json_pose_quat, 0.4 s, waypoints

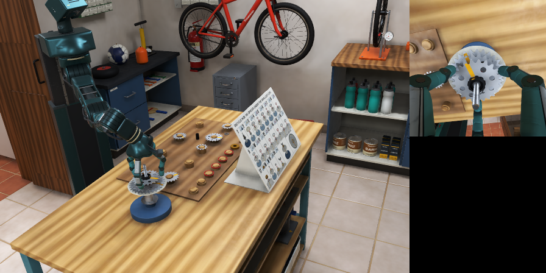R 682 13 148, 0 1 -100, -20 -98 -1, 90, tips 0 -55 153, 45 26 153, -45 26 152. Base. Camera 1764 -381 849, -77 46 -45, 54 84 -7
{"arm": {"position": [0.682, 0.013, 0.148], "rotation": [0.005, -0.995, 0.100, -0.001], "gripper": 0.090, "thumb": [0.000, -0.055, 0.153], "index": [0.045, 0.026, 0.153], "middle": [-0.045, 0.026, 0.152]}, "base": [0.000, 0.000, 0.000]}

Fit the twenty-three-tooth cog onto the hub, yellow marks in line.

{"arm": {"position": [0.682, 0.013, 0.140], "gripper": 0.075, "thumb": [0.000, -0.053, 0.153], "index": [0.040, 0.024, 0.152], "middle": [-0.040, 0.021, 0.152]}}
